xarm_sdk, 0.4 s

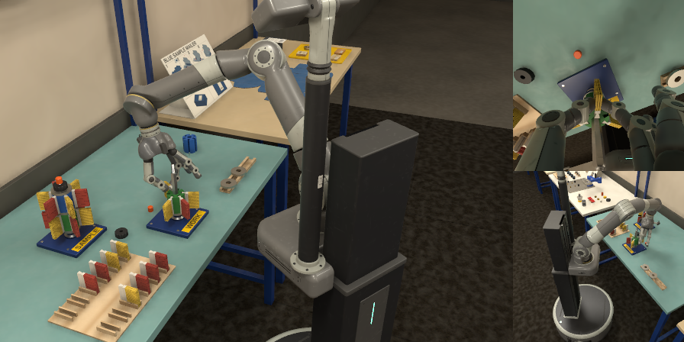R 491 274 120, -19 -12 -97, 9 -99 10, 3, tips 0 -16 175, 30 99 175, 0 11 177, -30 94 177. Base. Camera -800 831 986, 70 -49 -51, -58 -82 -1
arm.set_servo_cartesian([491.2, 273.7, 120.1, 173.8, 11.7, 3.8])
arm.set_gripper_position(19)
arm.move_thumb(0.0, -15.5, 175.2)
arm.move_index(30.3, 99.1, 175.0)
arm.move_middle(0.0, 11.2, 177.4)
arm.move_ring(-30.3, 94.3, 176.6)
base.move(0.0, 0.0, 0.0)

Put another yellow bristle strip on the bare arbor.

arm.set_servo_cartesian([490.8, 272.8, 110.1, 173.8, 11.7, 3.4])
arm.set_gripper_position(0)
arm.move_thumb(0.0, 4.0, 166.6)
arm.move_index(30.3, 98.9, 175.1)
arm.move_middle(0.0, -18.2, 161.0)
